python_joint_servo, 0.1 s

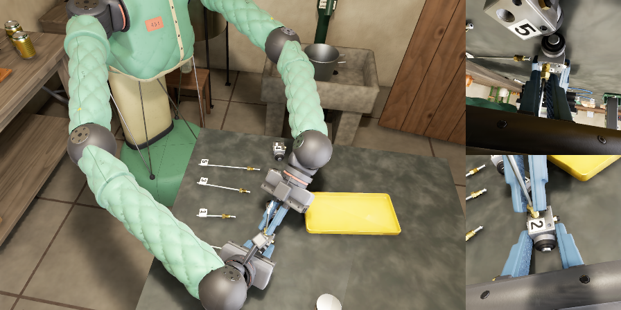R joints 79 36 -68 38 129 -103 84, 989 -407 26, -21 81 -54, 97 24 0, 32. L joints 85 -8 -77 42 109 -58 -48, 976 -377 59, 4 -75 -67, 100 5 1, 10. Torso joints 507. Camera 1231 -762 786, -47 50 -73, 73 69 0
right.servo_j([1.379, 0.634, -1.185, 0.668, 2.245, -1.798, 1.460])
right.gripper.move(0.032)
left.servo_j([1.477, -0.136, -1.348, 0.734, 1.906, -1.007, -0.829])
left.gripper.move(0.010)
torso.move(0.507)

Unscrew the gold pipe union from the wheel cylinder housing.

right.servo_j([1.379, 0.635, -1.186, 0.670, 2.243, -1.795, 1.460])
right.gripper.move(0.001)
left.servo_j([1.501, -0.082, -1.436, 0.877, 1.785, -0.852, -0.507])
left.gripper.move(0.000)
